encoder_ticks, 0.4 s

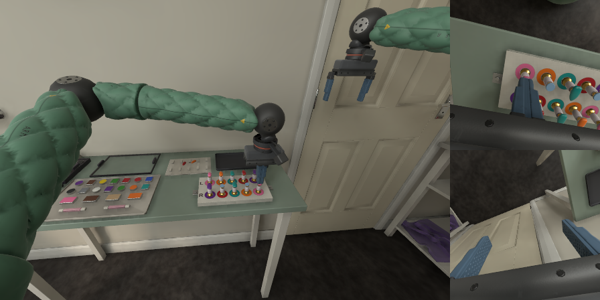R joints 129 50 -113 89 -66 99 -145, 801 -383 297, 0 0 -100, 0 100 0, 110. L joints 106 23 -96 116 -78 83 -80, 597 -83 71, 0 0 -100, -15 99 0, 0. Torso joints 448. Camera 152 3 433, 87 6 -49, 7 -100 0
3517,2618,764,3055,1292,3170,401,110,3253,2306,950,3368,1165,2997,1142,0,448

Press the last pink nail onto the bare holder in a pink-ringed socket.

3516,2617,764,3054,1292,3170,400,110,3248,2306,947,3369,1159,2994,1142,0,448
